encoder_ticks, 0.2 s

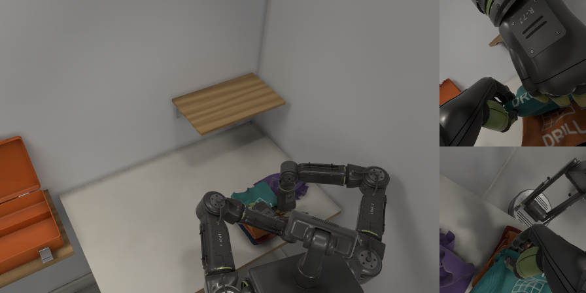R joints 103 41 -102 106 99 -86 -123, 467 -178 128, 58 5 -82, -81 -10 -58, 5, tips 18 39 123, 21 59 125, 4 59 124, -13 56 122, -28 57 109. L joints 98 -7 -109 110 44 -115 132, 433 -53 131, 45 14 -88, -84 -28 -47, 3, tips 14 -43 121, 21 -62 125, 4 -61 124, -13 -58 122, -27 -60 110. Torso joints 367. Base. Camera -407 441 1429, 67 -26 -70, -32 -95 5
3216,2515,888,3253,3176,1073,646,5,18,39,123,21,59,125,4,59,124,-13,56,122,-28,57,109,3160,1968,810,3296,2548,735,3549,3,14,-43,121,21,-62,125,4,-61,124,-13,-58,122,-27,-60,110,367,0,0,2048

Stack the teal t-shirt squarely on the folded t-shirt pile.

3205,2532,879,3288,3159,1088,665,0,18,54,117,20,49,122,4,56,123,-13,55,122,-27,57,109,3160,1944,788,3299,2570,736,3587,0,17,-52,117,21,-53,122,4,-58,123,-13,-57,122,-27,-60,110,366,0,0,2048
